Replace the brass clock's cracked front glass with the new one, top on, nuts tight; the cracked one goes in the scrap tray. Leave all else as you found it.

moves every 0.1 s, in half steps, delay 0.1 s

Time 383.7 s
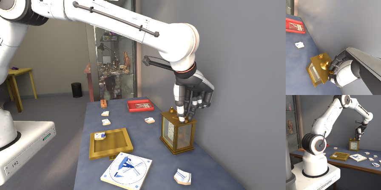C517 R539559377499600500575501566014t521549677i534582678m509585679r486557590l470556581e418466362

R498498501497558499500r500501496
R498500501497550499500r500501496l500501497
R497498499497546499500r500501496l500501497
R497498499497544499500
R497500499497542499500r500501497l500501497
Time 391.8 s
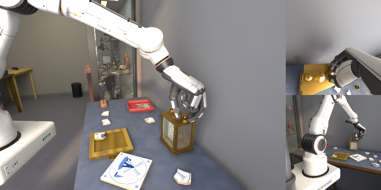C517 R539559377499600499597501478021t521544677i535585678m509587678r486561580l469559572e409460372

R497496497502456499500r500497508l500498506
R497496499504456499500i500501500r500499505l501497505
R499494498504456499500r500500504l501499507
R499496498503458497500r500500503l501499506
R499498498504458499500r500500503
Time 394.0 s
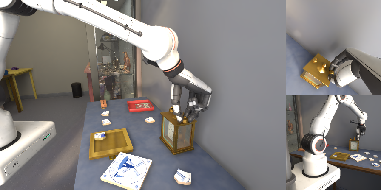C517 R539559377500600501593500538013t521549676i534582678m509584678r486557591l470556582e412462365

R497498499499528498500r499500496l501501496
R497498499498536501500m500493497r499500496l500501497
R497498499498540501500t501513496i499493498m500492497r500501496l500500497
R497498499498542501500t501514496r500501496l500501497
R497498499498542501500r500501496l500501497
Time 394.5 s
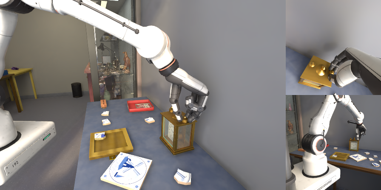C517 R539559377500600501599500512013t521549676i534582678m509584678r486557585l470557577e409460368

R498498501497542499500r499501497l500501497
R498498501497544499500
R497498499498546501500t502513496m499491496r500502498l500501498
R497498499498544501500
R499498498498540501500
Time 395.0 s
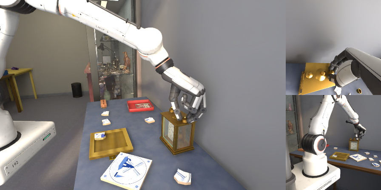C517 R539559377500600501595500467013t521549676i535582678m509584678r486559580l469559572e409460373

R499498498498534501500r499502499
R499498498497526499500
R497498499497516499500
R497498499500506500500
Rt504514496
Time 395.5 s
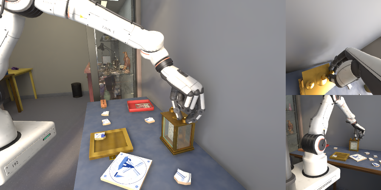C517 R539559377501600500584500446013t520549676i534581678m509584678r485561579l469559572e411462376

hold
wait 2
R499496498t502507498i499497499m500496498
R499494498500498500500t499500500i500499500m500499500
R497494499500488500500t500499500i500501500m500501500
R497494499500478500500t500499500i500502500m500502500
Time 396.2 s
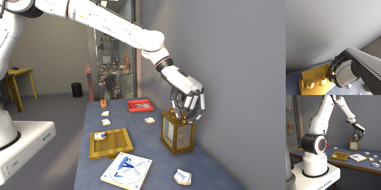C517 R539559377500600500585500447015t519547676i535581678m509585678r485561579l469559572e411462375

R497494499500468500500t501498500i500503500m500502500
R497496499502460499500t500498500i500503500m500503500
R496498499502454499500t501496500i500507500m500504500r500498505l501498505
R495500497502454499500t501498500
R497498497502456499500i499504500r500497510l501497508
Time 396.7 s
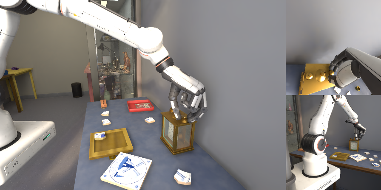C517 R539559377499600500597501476022t520545676i534586678m509588678r485561580l469559573e408460372

R499498496502460499500t501500500r500499506l500499505
R499500498502466499500r500500505l500500504
R497500499504472499500r500500503l501500502
R497500499504484499500r500500503l501500502
R497500499502494499500l501500502
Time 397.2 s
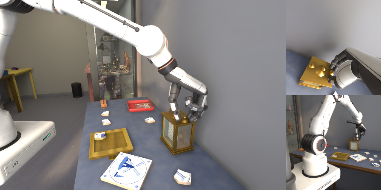C517 R539559377500600500599500512026t521543676i534590678m509590678r486558591l469556582e409460368

Rr500499502l500500502
hold
Ri500499500m500498500r500499501l501499502
Rt500504500i500495500m500494500l501499501
R497498499500502500500
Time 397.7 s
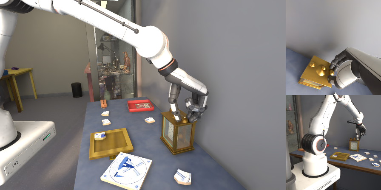C517 R539559377500600500599500514025t521543676i534589678m509589678r486557594l470556584e409460368

Rt500504501i500494500m500494500
Rt500504500i500494500m500497499
Rt500499500i500494500m500499499
Rt500503499i500499499m500497499
Rt501509498i499497498m500495498r500500499l500500499
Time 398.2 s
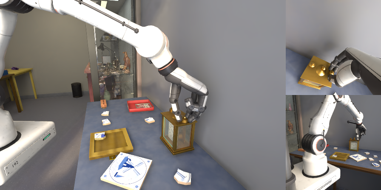C517 R539559377500600500599500513016t521546677i534582679m509585678r486557594l470555585e409460368

R497498499500502500500t501514497i499496498m500492498r500500496l501500496
R497498499500508500500l501501496
R498498501500514500500t501511497i499495499m499493497r500500496l502501496
R498498501500522500500r500500496l501501496
R497500499500532500500r500501496
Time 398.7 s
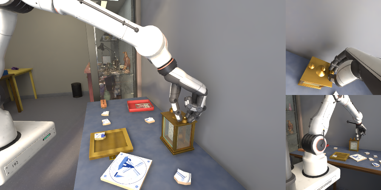C517 R539559377500600500600500502013t521548677i534581678m509584679r486557588l471556579e409460369

R497500499500538500500t502513496i499495498m500492496r500501496l500501497
R497498499498540501500t503514496i499494498m500491496r500501496l500501497
R497498499497542499500t504515496m500490496r500501496l500501497
R497498499497544499500t505514496r500501496l500501497
R499498498498540501500l500501497
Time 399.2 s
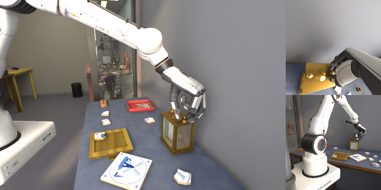C517 R538559377500600501594500465013t518549676i534580678m509585679r486558582l470558574e409460373

R500498500498536501500t506515496r499502498l500501498
R499498498498528501500l500501499
R499498498500522500500t507515495r499502499
R499498498499514498500m499489495r500502499
hold
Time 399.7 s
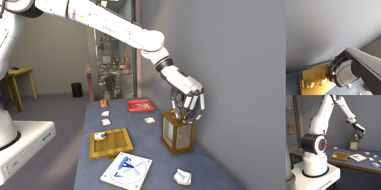C517 R539559377500600501583500444013t518549676i534580678m509585679r486560580l469559572e411462376

Rt509516495
hold
hold
R498496501t506510498i499497499m499493498
R498496501501500502500t501502500i500499500m500498500
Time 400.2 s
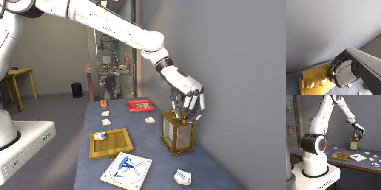C517 R539559377501600500583499444013t518549676i534580678m509584678r486561580l469559572e411462376

Rt500499500i500501500m500501500
Rt500498500i500501500
Ri500502499m500502499
Rt500498500i500503500m500502500
Rt501494500i500510500m500507499r500499502l500499502
Rt502494500r500500505l500499505
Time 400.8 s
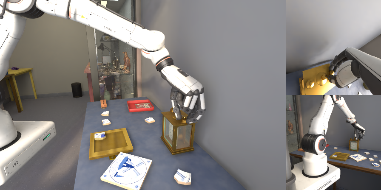C517 R539559377500600500583500444019t518545676i534583677m509588679r486561580l469559572e412462376

Rt503496500m500504499r500498505l500498505
R497494499t502500500m500499500r500495506l501497508
R497490499m500499500r500496506l501498506
R497482499m500499500r500498505l500501504
R497472499t501500500r500500503l501500503
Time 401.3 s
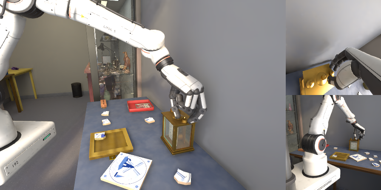C517 R539558377500600500583500444029t520541676i534591678m509592678r486556588l469556581e411462376

R497466499500496500500r500500503
R497464499500488500500
R498468501500482500500r500501502
R497474503500476500500r500501502
R494484506500470500500
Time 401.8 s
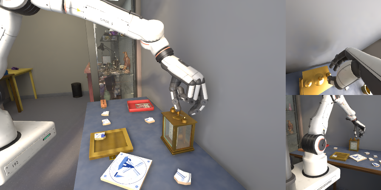C517 R539550378500600500587500451029t521541676i534591678m509592678r486556593l470556584e408460375

R493490511502466499500
R494494513502464499500
R494496513502466499500
R492498515502466499500
R491498516502464499500
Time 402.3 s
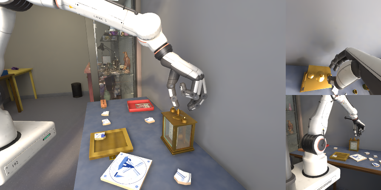C517 R537548381500600499599500483029t521541676i534591678m509592678r486557594l470556584e404457372

R492498515502464499500
R492498515502466499500
R492500515503466501500
R492500515503464501500
R492498515504464499500
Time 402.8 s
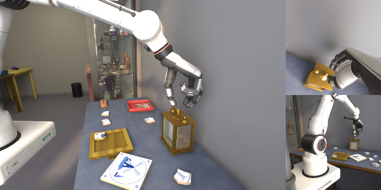C517 R536548386500600499599500514029t521541676i534591678m509592678r486557594l470556584e404457371

R492498515504464499500
R492498515503464501500
R491500518503464501500
R493498517503464501500
R492498515503464501500
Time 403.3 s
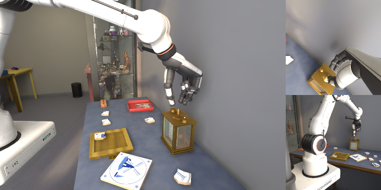C517 R535548390500600499588500547029t521541676i534591678m509592678r486557594l470556584e407459369

R492498515503466501500
R491500516503466501500
R491500516503464501500
R492498515503464501500
R492498515503466501500
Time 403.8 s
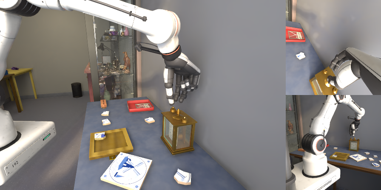C517 R533548395500600500568500574029t521541676i534591678m509592678r486557594l470556584e413463368

R492500513501466502500
R493502511501468502500
R494504508503474501500
R496504506502480499500
R497502503500488500500
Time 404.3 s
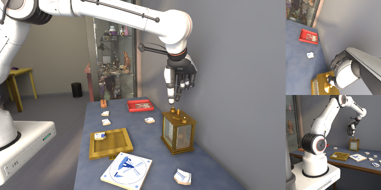C517 R532549399500600500540500592029t521541676i534591678m509592678r486557594l470556584e421469367

R498500501501492502500
hold
hold
hold
hold
hold
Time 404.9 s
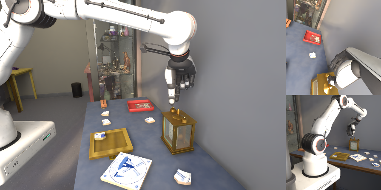C517 R532549399500600500536500593029t521541676i534591678m509592678r486557594l470556584e423471367

R497506499500502500500
R499514498
R499526498500502500500
R499532498
R497530499499502498500
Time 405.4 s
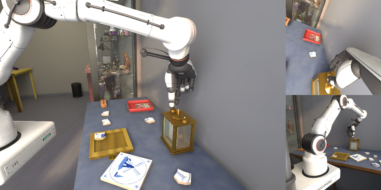C517 R532554399499600500537500593029t521541676i534591678m509592678r486557594l470556584e423471367

R497524499
R497516499
R497508499
hold
R497498499
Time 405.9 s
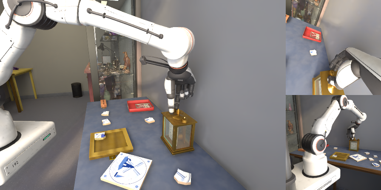C517 R532559399500600500538500593029t521541676i534591678m509592678r486557594l470556584e424472368

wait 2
Rt500504500i499496500m500495500
R497498499500502500500
Rt500504500i500496500m500495500
Rt500504500i500496500m500495500
R497498499500502500500t500504500i500496500m500495500
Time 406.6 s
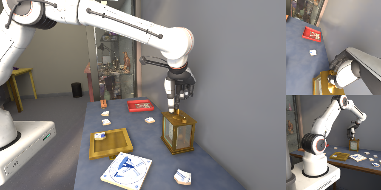C517 R532559399500600500538500592020t522546676i534587678m509586678r486557594l470556584e423471368

R497498499500504500500t500504500i500496500m500499500
R497498499500514500500t500499500i500496500m500501499
R499498498500526500500i500496500
R498498501500540500500t500502499i499500500m500498499
R497498499499552498500t500507498i499499499m500496499r500500498l500500499
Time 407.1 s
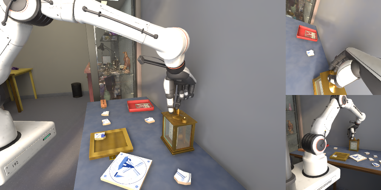C517 R532559399499600500552500586017t521546677i534582678m509586678r486557594l470556584e421469368

R497498499499558498500t501511498i499498499m500494499r500500496l501500496
R497496499499560498500t501511497i499496498r500500496
R499496498497556499500m500494498r500500496l501501496
R500498500497548499500t500509498r500500496l501501496
R499498498497546499500r500500496
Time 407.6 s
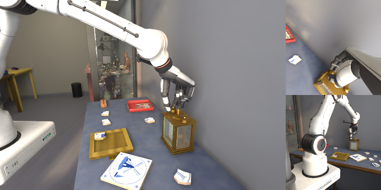C517 R532559399499600501590501544014t522549676i533583677m509585678r486557588l470557579e408460372

R497496499497542499500m499495498r500501496l500501497
R497496499497540499500r499501496l500501497
R499498498497540499500
R499498498497542499500r499501496l500501497
R499498498499544498500
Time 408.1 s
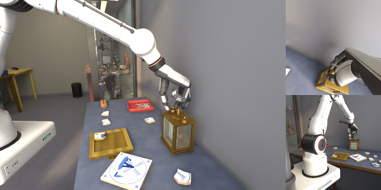C517 R532559399499600500600501510014t522549677i533583677m509584678r486557583l470558575e405458375

R499498498500542500500
R499496498498544501500t500509497i500496499r500502499l500501499
R499496496498548501500
R499496496497544499500
R499496496497534499500i499497499r500502499
